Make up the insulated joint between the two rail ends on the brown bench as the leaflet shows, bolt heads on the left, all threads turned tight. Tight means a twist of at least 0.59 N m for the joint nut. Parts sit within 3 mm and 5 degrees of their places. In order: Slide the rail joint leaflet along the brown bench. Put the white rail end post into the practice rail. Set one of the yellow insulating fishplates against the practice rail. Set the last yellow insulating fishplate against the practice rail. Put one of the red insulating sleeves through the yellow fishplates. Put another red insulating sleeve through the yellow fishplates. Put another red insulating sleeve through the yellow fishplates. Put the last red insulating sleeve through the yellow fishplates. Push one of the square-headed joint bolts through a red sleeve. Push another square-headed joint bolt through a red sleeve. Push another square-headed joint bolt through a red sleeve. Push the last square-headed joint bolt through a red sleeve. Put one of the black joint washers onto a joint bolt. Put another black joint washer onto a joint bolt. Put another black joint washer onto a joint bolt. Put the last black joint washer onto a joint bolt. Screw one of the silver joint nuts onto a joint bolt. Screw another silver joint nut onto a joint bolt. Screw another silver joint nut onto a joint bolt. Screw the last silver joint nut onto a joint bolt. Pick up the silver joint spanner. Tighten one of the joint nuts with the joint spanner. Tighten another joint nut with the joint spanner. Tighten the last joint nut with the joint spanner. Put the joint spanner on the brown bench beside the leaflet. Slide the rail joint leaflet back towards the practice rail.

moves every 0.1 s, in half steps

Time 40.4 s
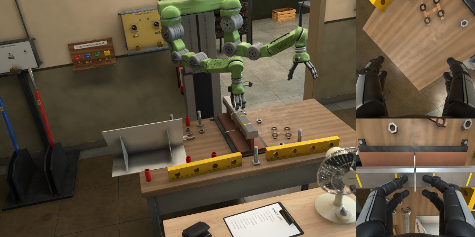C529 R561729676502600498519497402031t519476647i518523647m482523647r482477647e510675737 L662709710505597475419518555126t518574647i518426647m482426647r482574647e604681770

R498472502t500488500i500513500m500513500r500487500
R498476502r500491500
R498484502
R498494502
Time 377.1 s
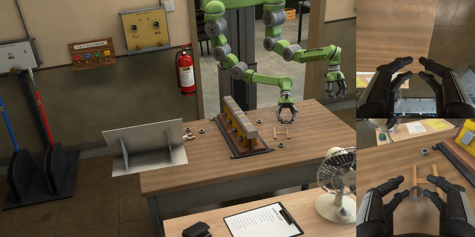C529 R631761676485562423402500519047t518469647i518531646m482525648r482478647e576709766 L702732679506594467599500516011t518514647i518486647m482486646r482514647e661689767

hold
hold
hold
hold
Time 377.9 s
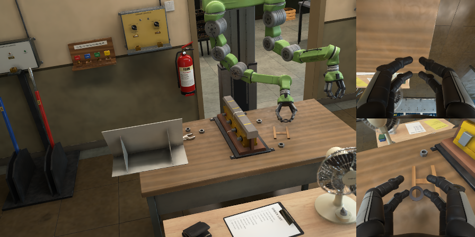C529 R630757677486563424402502520047t518469647i518531646m482525648r482478647e575710766 L700732681505594467599500515011t518514647i518486647m482486646r482514647e660689768

R466416503510514479500 L433512525502516502500
R458408498515518473500 L419516526502520502500
R454406493515520469500 L411518525504526502500
R451412489516520465500 L411520525504528502500
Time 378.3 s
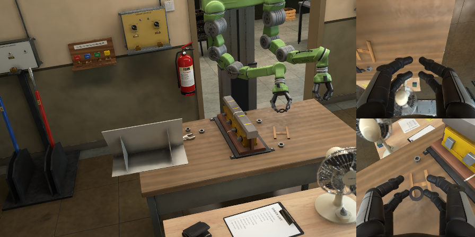C529 R622739676491572432407519532047t518469647i518531646m482525648r482478647e569708766 L683735686499595468600501499011t518514647i518486647m482486646r482514647e654692774

R444422492516518463500 L413520525504532504500
R434432497516512463500 L413520527503534506500
R423448502514508465500 L413518527501536506500
R415464504514508465500 L411518529501536506500
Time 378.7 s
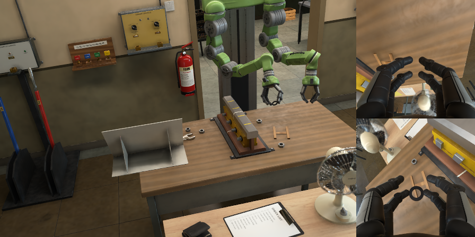C529 R609727676506580440417538542047t518469647i518531646m482525648r482478647e561707767 L666740691489595471597504476011t518514647i518486647m482486646r482514647e649695781

R411478505516508465500 L411518527499538506500
R409488507519506468500 L413520525499540508500
R409498507521506470500 L413522525499540508500
R407502507525508470500 L413520527497540508500
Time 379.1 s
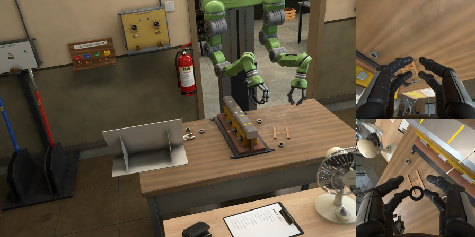C529 R591725677522584450430549551047t518469647i518531646m482525648r482478647e551707771 L647744696477594475586508450011t518514647i518486647m482486646r482514647e645697786

R407504507531512471500 L413520527495542510500
R405504508535512473500 L415520528495542510500
R407506509537514474500 L415520528493540509500
R406506511539516474500 L413520527491538509500
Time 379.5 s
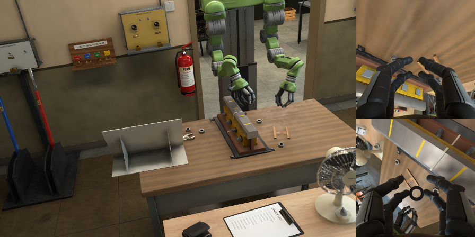C529 R575726679534588466443548567047t518469647i518531646m482525648r482478647e545704769 L631747701467592479570509429011t518514647i518486647m482486646r482514647e643699790

R406504515539516472500 L413522527491538509500
R404502518537518472500 L413520525491538511500
R403502522535518473500 L415520528491536511500
R402504530535520475500 L415520528491534511500
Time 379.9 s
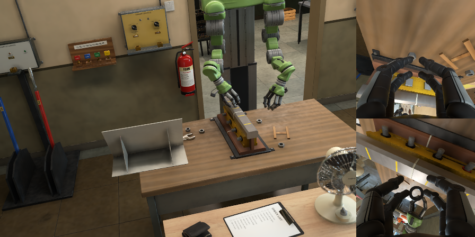C529 R553727683550585486463536586047t518469647i518531646m482525648r482478647e539697764 L611752707455588484546508412011t518514647i518486647m482486646r482514647e641702794

R402512538532520479500 L415520528489530511500
R403524547530520481500 L415518528489528509500
R414546556527518487500 L415518528489526509500
R428566561527514491500 L415520528491524509500
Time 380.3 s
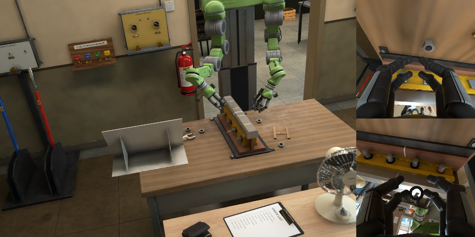C529 R534734693560580495480521596047t518469647i518531646m482525648r482478647e533692764 L593756712447584488527503404011t518514647i518486647m482486646r482514647e640705796

R447586563527508495500 L415520526491522509500
R462594558526504499500 L419518522491518507500
R473600554526502503500 L430514515495510506500
R485596545522500502500 L445512507
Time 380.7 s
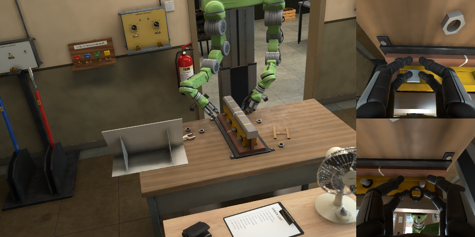C529 R526753705561578508483503599047t518469647i518531646m482525648r482478647e530696765 L577760716443581490517500401011t518514647i518486647m482486646r482514647e639707796

R515572532 L462508500500500502500
R534544518504500502500 L476504498
R531518509
hold
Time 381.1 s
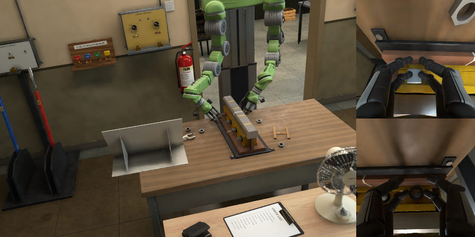C529 R531762708561579511483500599047t518469647i518531646m482525648r482478647e532702767 L573761716442581490517500401011t518514647i518486647m482486646r482514646e637707794

L496498502
hold
hold
hold
Lm500500501
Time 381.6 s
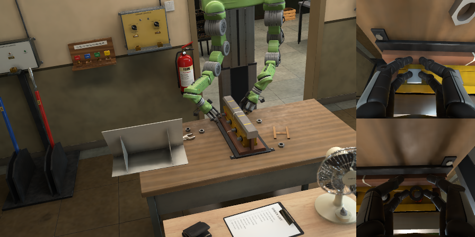C529 R531761708561579511483500599047t518469647i518531646m482525648r482478647e532702767 L573761716442581490517500401011t518514647i518486647m482486646r482514646e637707794

R507498507500498502500
R513500511
R519500512
R519500508
